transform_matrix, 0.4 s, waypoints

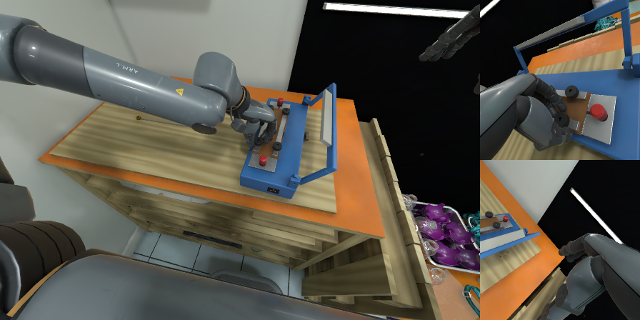R 522 -303 320, 0 0 -100, 97 26 0, 96, tips 17 -13 122, 29 106 123, 6 107 125, -18 107 121. L 475 33 111, 0 1 -100, -64 77 1, 27, tips 17 -25 123, 25 -68 125, 6 -69 125, -13 -40 66. Base. Camera 123 15 481, 59 12 -80, 19 -98 0
right matrix: -0.258 0.966 -0.002 0.522 0.966 0.258 -0.004 -0.303 -0.003 -0.003 -1.000 0.320; gripper: 0.096; thumb: 0.017 -0.013 0.122; index: 0.029 0.106 0.123; middle: 0.006 0.107 0.125; ring: -0.018 0.107 0.121
left matrix: -0.771 -0.636 -0.003 0.475 -0.636 0.771 0.011 0.033 -0.005 0.010 -1.000 0.111; gripper: 0.027; thumb: 0.017 -0.025 0.123; index: 0.025 -0.068 0.125; middle: 0.006 -0.069 0.125; ring: -0.013 -0.040 0.066
base: 0.000 0.000 0.000

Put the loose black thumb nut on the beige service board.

right matrix: -0.250 0.968 -0.003 0.522 0.968 0.250 -0.006 -0.303 -0.005 -0.004 -1.000 0.320; index: 0.029 0.106 0.124
left matrix: -0.992 -0.123 0.003 0.477 -0.123 0.992 0.010 0.032 -0.005 0.009 -1.000 0.112; gripper: 0.026; ring: -0.013 -0.040 0.067
